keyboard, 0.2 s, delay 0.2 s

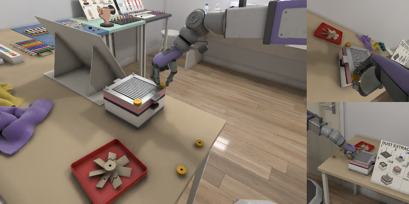R 49 341 592, 1 100 -1, -97 1 -22, 16, tips 14 31 122, 24 63 123, 6 62 122, -8 28 67, -16 30 58. Base. Camera 1216, 3 58 81, 100 -5 0

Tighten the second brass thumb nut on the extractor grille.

> s1 e16 x15
